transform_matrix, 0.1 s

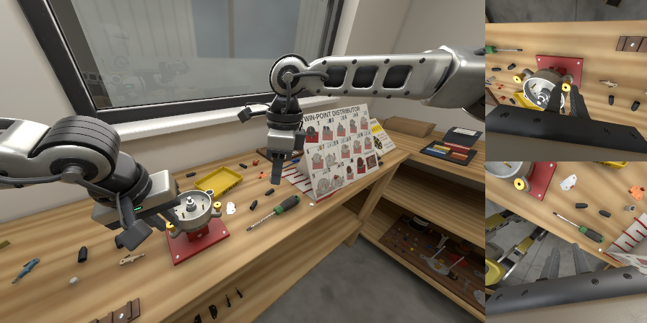R 399 -199 188, 0 0 -100, 85 -53 0, 25. L 387 52 132, 24 -20 -95, -1 98 -21, 17. Base. Head -18 31. Camera 125 -27 413, 82 -26 -51, -31 -95 0
right matrix: 0.535 0.845 -0.002 0.399 0.845 -0.535 -0.002 -0.199 -0.003 -0.001 -1.000 0.188; gripper: 0.025
left matrix: -0.970 -0.009 0.242 0.387 -0.058 0.978 -0.200 0.052 -0.235 -0.208 -0.950 0.132; gripper: 0.017
base: 0.000 0.000 0.000
head: -0.311 0.540

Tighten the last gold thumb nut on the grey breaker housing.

right matrix: 0.535 0.845 -0.004 0.400 0.845 -0.535 -0.001 -0.200 -0.003 -0.002 -1.000 0.188
left matrix: -0.871 0.430 0.237 0.387 0.389 0.899 -0.203 0.051 -0.301 -0.085 -0.950 0.127; gripper: 0.015
base: 0.000 0.000 -0.001
